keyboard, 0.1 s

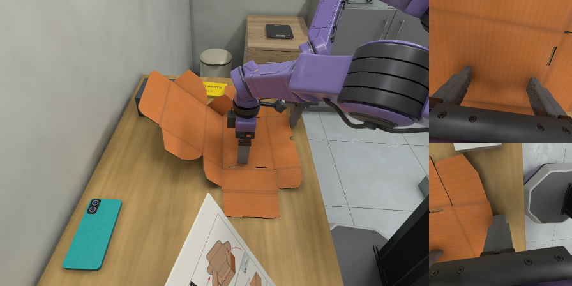R 244 541 676, -6 100 -1, 100 6 -4, 0. L 80 551 569, 0 100 0, -5 0 -100, 94. Base. Camera 566, 0 69 73, 100 0 0

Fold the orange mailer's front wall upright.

-
